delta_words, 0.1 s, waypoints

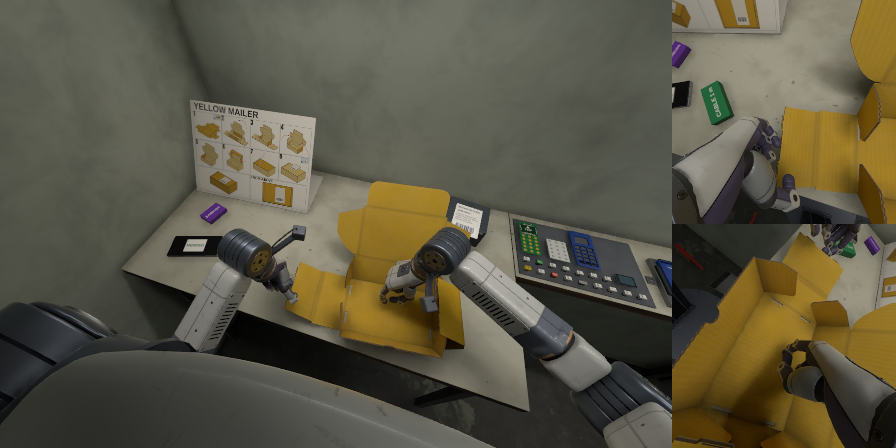R 183 637 254, 37 92 -14, -86 40 33, 0, tips 33 78 95, 28 106 121, 5 40 64, -10 37 58, -22 37 55. L -103 613 264, 41 83 -38, 31 -52 -80, 27, tips 16 -16 107, 17 -74 106, 6 -44 74, -10 -40 66, -21 -39 60. Head 18 52. Camera 1533, 0 79 62, 100 0 0

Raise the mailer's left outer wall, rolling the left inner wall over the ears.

R right 3 down 4 near 1 tipnear 1 tipright 1t500501500i501503500m500500500r500500500l501500500 L up 7 near 3 cw 10 tipright 10 open 1t500500500i500502500m500500500l500500500
